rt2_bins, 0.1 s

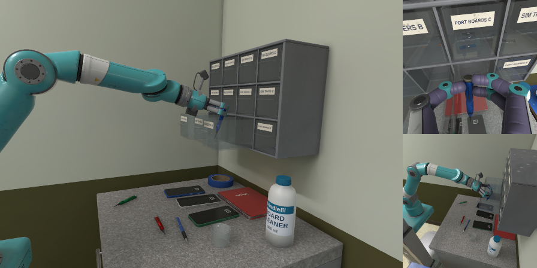R 125 -633 335, 0 -95 -31, -100 1 -2, 6, tips 0 -12 108, 10 9 109, -10 9 109. Camera -521 -312 372, 92 -35 -15, -35 -94 2

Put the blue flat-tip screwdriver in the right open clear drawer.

0 128 128 125 128 128 128 255 128 128 128 128 128 128 128 128 128
